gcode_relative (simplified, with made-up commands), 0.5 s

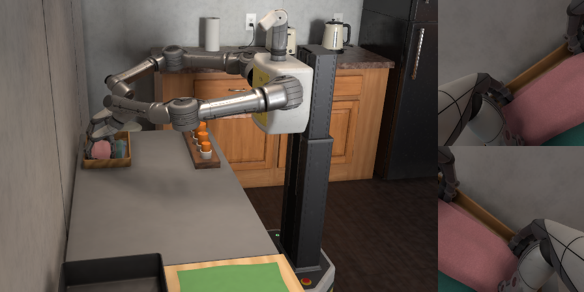R 770 -228 30, -1 0 -100, 100 0 -1, 57, tips 13 15 134, 25 87 135, 6 88 136, -11 87 131. L 771 -41 29, -2 0 -100, -100 1 2, 67, tips 13 -14 134, 25 -99 135, 7 -97 136, -11 -87 131. Base. Camera 743 1898 853, -21 -90 -38, -97 22 3

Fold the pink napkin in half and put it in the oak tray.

T1 G91 G1 X0.0 Y0.0 Z0.0 A0.0 B0.0 C0.0 S57.7
T2 G91 G1 X0.0 Y0.0 Z0.0 A0.0 B0.0 C0.0 S71.1
T2 M100 (middle) 0.5 -0.2 0.1
